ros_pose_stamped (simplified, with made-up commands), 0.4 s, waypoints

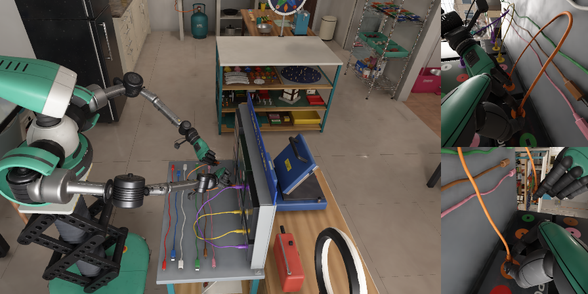R 683 70 847, 76 7 -65, -9 100 0, 0, tips 18 37 123, 17 58 126, 6 45 63, -10 43 56, -22 42 51. L 617 206 867, 77 1 -64, -1 100 -1, 2, tips 15 -34 124, 16 -58 126, 7 -45 63, -10 -43 56, -22 -42 51. Base. Camera 568 -888 1840, 5 78 -62, 100 -5 2
right_pose: {position: {x: 0.6833, y: 0.0703, z: 0.8466}, orientation: {x: -0.040, y: 0.906, z: 0.020, w: 0.421}}
right_gripper: {position: 0.0000}
right_thumb: {thumb_x: 0.0176, thumb_y: 0.0367, thumb_z: 0.1233}
right_index: {index_x: 0.0166, index_y: 0.0583, index_z: 0.1259}
right_middle: {middle_x: 0.0063, middle_y: 0.0452, middle_z: 0.0631}
right_ring: {ring_x: -0.0104, ring_y: 0.0431, ring_z: 0.0559}
right_little: {little_x: -0.0221, little_y: 0.0420, little_z: 0.0512}
left_pose: {position: {x: 0.6169, y: 0.2063, z: 0.8668}, orientation: {x: -0.008, y: 0.904, z: 0.000, w: 0.426}}
left_gripper: {position: 0.0023}
left_thumb: {thumb_x: 0.0155, thumb_y: -0.0344, thumb_z: 0.1241}
left_index: {index_x: 0.0160, index_y: -0.0583, index_z: 0.1260}
left_middle: {middle_x: 0.0067, middle_y: -0.0452, middle_z: 0.0626}
left_ring: {ring_x: -0.0103, ring_y: -0.0429, ring_z: 0.0564}
left_little: {little_x: -0.0221, little_y: -0.0422, little_z: 0.0512}
base: {forward: 0.0000, left: 0.0000, turn_left: 0.000}

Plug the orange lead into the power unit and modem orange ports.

right_pose: {position: {x: 0.6944, y: 0.0650, z: 0.8473}, orientation: {x: -0.036, y: 0.905, z: 0.017, w: 0.424}}
right_thumb: {thumb_x: 0.0182, thumb_y: 0.0664, thumb_z: 0.1089}
right_index: {index_x: 0.0221, index_y: 0.0250, index_z: 0.1078}
right_middle: {middle_x: 0.0062, middle_y: 0.0452, middle_z: 0.0630}
right_ring: {ring_x: -0.0105, ring_y: 0.0433, ring_z: 0.0554}
right_little: {little_x: -0.0215, little_y: 0.0416, little_z: 0.0514}
left_pose: {position: {x: 0.6181, y: 0.2062, z: 0.8659}, orientation: {x: -0.008, y: 0.905, z: 0.000, w: 0.426}}
left_gripper: {position: 0.0000}
left_thumb: {thumb_x: 0.0161, thumb_y: -0.0443, thumb_z: 0.1212}
left_index: {index_x: 0.0177, index_y: -0.0483, index_z: 0.1230}
left_middle: {middle_x: 0.0066, middle_y: -0.0452, middle_z: 0.0625}
left_ring: {ring_x: -0.0106, ring_y: -0.0423, ring_z: 0.0558}
left_little: {little_x: -0.0218, little_y: -0.0422, little_z: 0.0512}
